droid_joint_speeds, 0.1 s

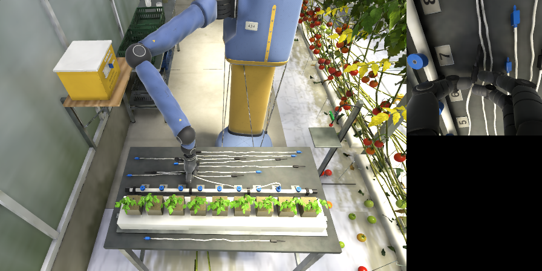R joints 86 39 -121 88 -56 -3 -35, 782 -308 811, 1 0 -100, -100 9 -1, 4, tips 0 -16 158, 15 15 160, -15 6 160. Torso joints 857. Base. Camera 1507 -84 2056, -63 -13 -77, -15 99 -4

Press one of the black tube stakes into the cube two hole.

[0.14, 0.14, 0.14, 0.42, 0.00, -0.28, 0.54, 1.00, 0.000, 0.000, 0.000, 0.000, 0.000, 0.000, 0.000, 0.000, 0.000, 0.005, 0.000, 0.000, 0.00]
